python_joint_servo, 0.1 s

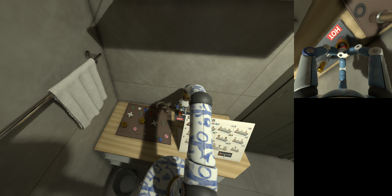R joints 2 62 -4 63 4 55 -23, 656 -42 85, -1 1 -100, 96 29 0, 24, tips 0 -21 132, 17 9 132, -18 9 132. Torso joints 528. Base. Camera 20 165 835, 70 13 -71, 18 -98 0
arm.servo_j([0.041, 1.082, -0.063, 1.108, 0.075, 0.961, -0.403])
arm.gripper.move(0.024)
arm.move_thumb(0.000, -0.021, 0.132)
arm.move_index(0.017, 0.009, 0.132)
arm.move_middle(-0.018, 0.009, 0.132)
torso.move(0.528)
base.move(0.000, 0.000, 0.000)

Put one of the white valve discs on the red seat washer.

arm.servo_j([0.043, 1.103, -0.060, 1.110, 0.073, 0.938, -0.411])
arm.gripper.move(0.020)
arm.move_thumb(0.000, -0.019, 0.131)
arm.move_index(0.016, 0.007, 0.131)
arm.move_middle(-0.016, 0.007, 0.131)
